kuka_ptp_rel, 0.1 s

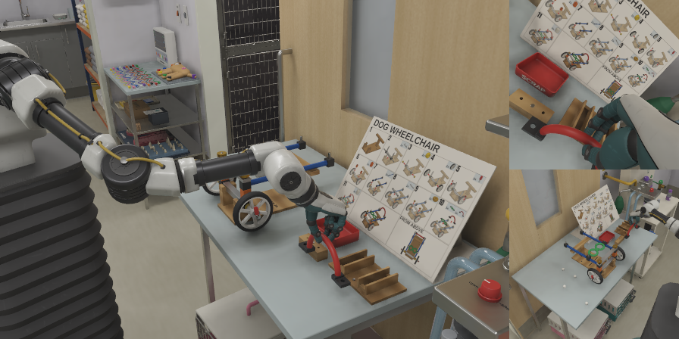R joints 19 60 61 62 -56 -13, 441 -690 122, 1 0 -100, 97 -25 1, 8, tips 15 34 124, 23 58 125, 6 58 126, -10 41 57, -22 42 52. Torso joints 436. Base. Camera -272 -1323 734, 57 70 -42, 76 -65 -5

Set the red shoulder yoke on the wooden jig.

PTP_REL {A1 0.20, A2 1.64, A3 1.93, A4 0.93, A5 -0.69, A6 1.61}
GRIP(0.0)
